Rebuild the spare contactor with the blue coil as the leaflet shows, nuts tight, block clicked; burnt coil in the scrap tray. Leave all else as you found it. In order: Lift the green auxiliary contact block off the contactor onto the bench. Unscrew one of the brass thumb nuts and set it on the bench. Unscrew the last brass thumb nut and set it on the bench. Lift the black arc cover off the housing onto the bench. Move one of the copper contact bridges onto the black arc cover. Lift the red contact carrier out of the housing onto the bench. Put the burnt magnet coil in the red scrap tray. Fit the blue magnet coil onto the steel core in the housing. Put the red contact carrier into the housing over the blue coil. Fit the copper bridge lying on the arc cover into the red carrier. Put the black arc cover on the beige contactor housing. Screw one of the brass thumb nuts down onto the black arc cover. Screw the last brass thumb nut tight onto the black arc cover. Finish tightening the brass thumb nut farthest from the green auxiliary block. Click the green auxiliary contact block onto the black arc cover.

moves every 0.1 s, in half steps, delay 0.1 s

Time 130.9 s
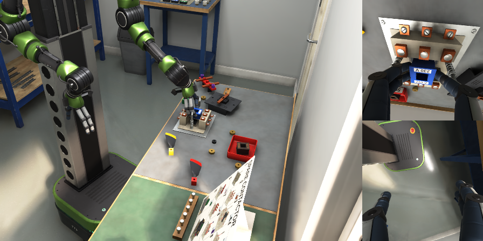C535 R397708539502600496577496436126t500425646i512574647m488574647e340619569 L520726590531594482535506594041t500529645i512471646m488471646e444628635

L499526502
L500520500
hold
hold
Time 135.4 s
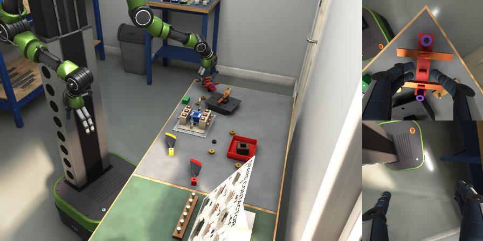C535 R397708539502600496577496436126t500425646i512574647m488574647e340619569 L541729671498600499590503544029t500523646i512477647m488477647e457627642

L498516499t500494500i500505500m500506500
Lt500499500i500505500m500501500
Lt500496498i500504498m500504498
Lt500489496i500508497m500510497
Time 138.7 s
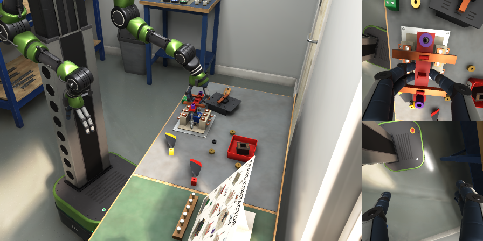C535 R397708539502600496577496436126t500425646i512574647m488574647e340619569 L522711589497600501594503467022t500520645i512480647m488480647e438628639

L498500499502500501500
L498504499504500501500
L498512499
L497518501
L497532501
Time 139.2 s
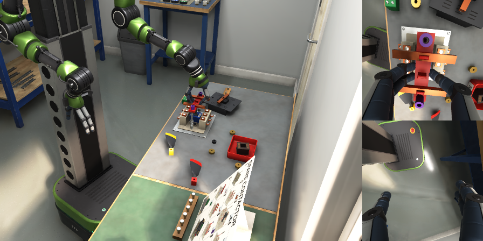C535 R397708539502600496577496436126t500425646i512574647m488574647e340619569 L522712589496600502594504467022t500520645i512480647m488480647e439628639

L497542501
L497550501
L499550502i500514495
L500540500
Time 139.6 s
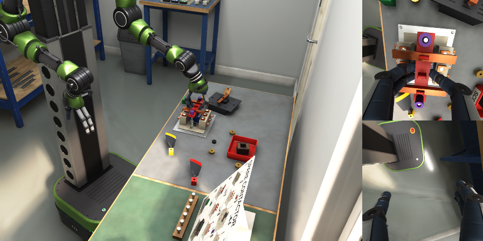C535 R397708539502600496577496436126t500425646i512574647m488574647e340619569 L521720589496600503594504467022t500520645i512480647m488480647e441628638

L500526500
L497512501
hold
hold
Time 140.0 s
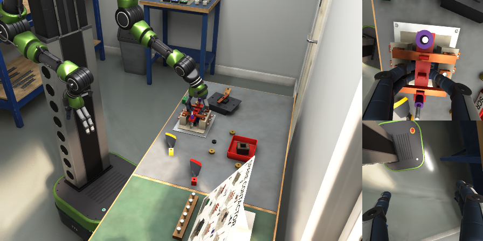C535 R397708538502600496577496436126t500425646i512574647m488574647e340619569 L522725589496600502594504467022t500520645i512480646m488480647e443628636

hold
L499500502t500488496i500510497m500511497
Lt500496499i500504499m500504499
Lt500501500i500499500m500499500
L498498499t500502500i500498500m500498500
L498480499t500503500i500497500m500497500
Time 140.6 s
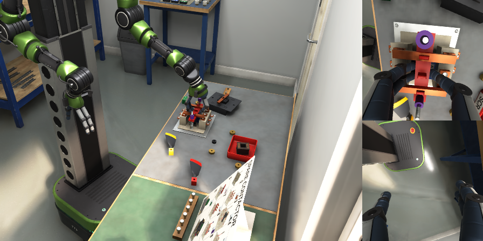C535 R397708538502600496577496436126t500425646i512574647m488574647e340619569 L522725589497600502594504467026t500521645i512479647m488479647e443628636

L499458502t500504500i500496500m500496500
L505434508500494500500t500504500
L518422520501480498500t500504500i500497500m500497500
L547420546499452497500t500511500i500490500m500490500
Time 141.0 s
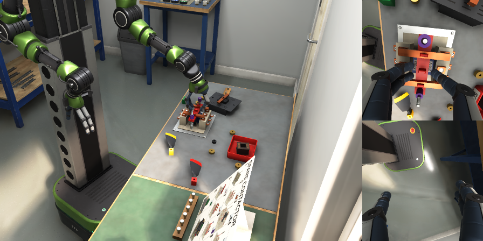C535 R397708538502600496577496436126t500425646i512574647m488574647e340619569 L523716590497600502595504470035t500526645i512474647m488474647e440628638

L577428574499422497500t500518500i500482500m500482500
L604446599499396497500t500524500i500476500m500476500
L619466614501382498500t500526500i500473500m500473500
L624490618501376496500t500524500i500476499m500476499
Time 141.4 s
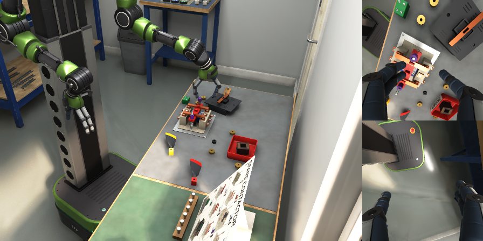C535 R397708539502600496577496436126t500425646i512574647m488574647e340619569 L538706604497600499597503522084t500551646i512450648m488450648e446628635

L619510614503380497500
L602532597503398497500
L580546577503420497500
L547548550503450497500i500499500
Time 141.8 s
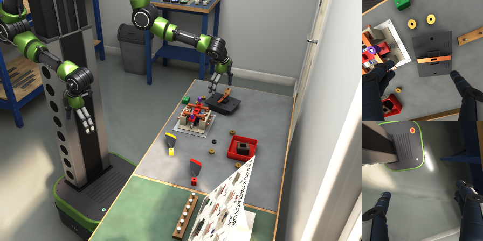C535 R397708539502600496577496436126t500425646i512574647m488574647e340619569 L556710621499600499566502575114t500566646i512435646m488435647e467625630

L522542526503474497500
L507528509503490499500
L501516503
hold
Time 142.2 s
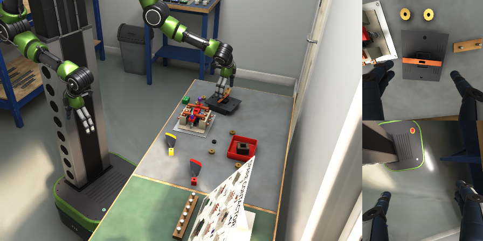C535 R397708539502600496577496436126t500425646i512574647m488574647e340619569 L560716624500600500557500582115t500567646i512435646m488435646e474622629

L497502501
hold
hold
hold
L498516499
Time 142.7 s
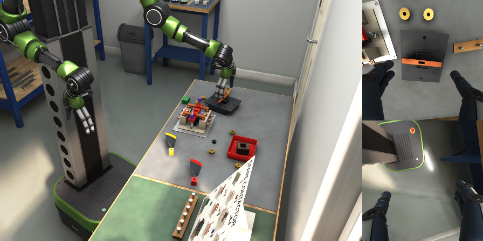C535 R397708539502600496577496436126t500425646i512574647m488574647e340619569 L560717625499600500557500582115t500567646i512435646m488435646e475622629

L499532497498502499500
L499546497
L498550499t500496500i500505500m500505500
L498544499501502498500t500491500
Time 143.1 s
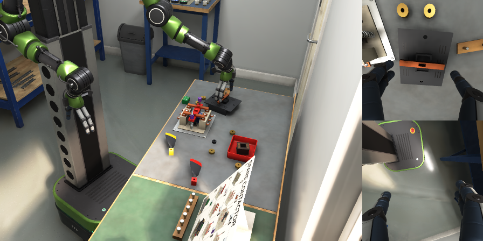C535 R397708539502600496577496436126t500425646i512574647m488574647e340619569 L560722624500600499557501582114t500566646i512435646m488435646e478621628

L497534501t500496500i500505500m500505500
Lt500496500i500506500m500505500
L497506501t500499500i500503500m500502500
Lt500494501i500505501m500504501
